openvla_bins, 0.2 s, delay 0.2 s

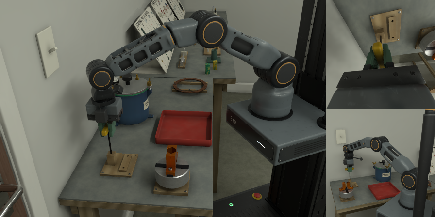R -170 68 1014, 4 87 49, 99 3 -13, 15. Base. Camera 679, -4 -87 -48

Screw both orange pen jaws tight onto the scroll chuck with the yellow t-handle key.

128 131 130 128 128 128 1 128 128 128
